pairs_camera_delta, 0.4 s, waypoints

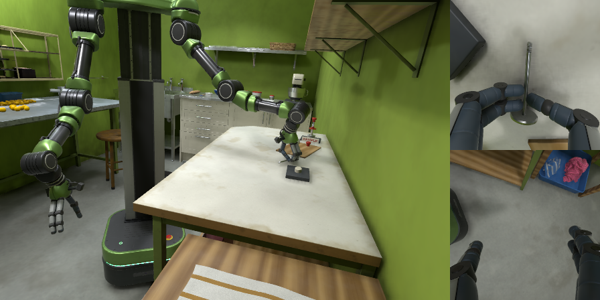R -561 255 903, 21 98 8, 7 6 -100, 126, tips 0 -75 146, 12 74 147, -12 74 147. L 302 51 1169, 10 97 22, -49 -14 86, 2, tips 0 10 129, 12 -9 131, -12 -9 131. Base. Camera 1236, 7 -95 -30

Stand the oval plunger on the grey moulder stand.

R: position x=+0 y=+0 z=+0 rotation rx=-0.1 ry=+0.0 rz=-0.1 | L: position x=+0 y=-13 z=-3 rotation rx=-4.5 ry=+1.0 rz=-2.5 grip=-2 thumb thumb_x=+0 thumb_y=-3 thumb_z=-2 index index_x=+0 index_y=+3 index_z=-1 middle middle_x=+0 middle_y=+2 middle_z=+0 | base forward=+0 left=+0 turn_left=+0.0
